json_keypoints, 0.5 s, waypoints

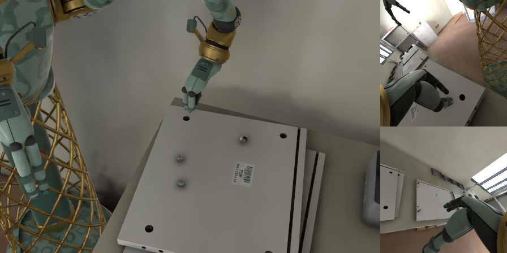R 401 17 280, 0 0 -100, 100 0 0, 81, tips 13 -10 103, 18 89 104, 3 90 105. L 219 360 88, -9 0 -100, -57 82 5, 4, tips 12 -28 104, 14 -50 106, 5 -37 60. Camera 832 38 754, -61 32 -73, 44 90 2
{"right": {"points": [400.8, 17.5, 399.6, 350.3, 17.4, 279.7, 450.9, 17.4, 279.5], "thumb": [12.6, -10.3, 103.3], "index": [17.8, 89.0, 104.3], "middle": [3.4, 89.6, 105.3]}, "left": {"points": [229.5, 360.1, 207.6, 211.9, 369.2, 88.7, 225.4, 350.0, 87.5], "thumb": [12.4, -27.5, 104.0], "index": [13.6, -50.4, 106.0], "middle": [5.4, -36.8, 59.9]}}

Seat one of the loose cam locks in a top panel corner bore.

{"right": {"points": [400.8, 17.8, 399.6, 350.3, 17.7, 279.7, 450.9, 17.7, 279.6]}, "left": {"points": [257.9, 394.7, 183.2, 298.4, 443.1, 79.2, 319.4, 408.2, 79.1], "thumb": [12.3, -16.6, 104.0], "index": [12.5, -61.7, 105.5], "middle": [5.4, -37.0, 61.9]}}
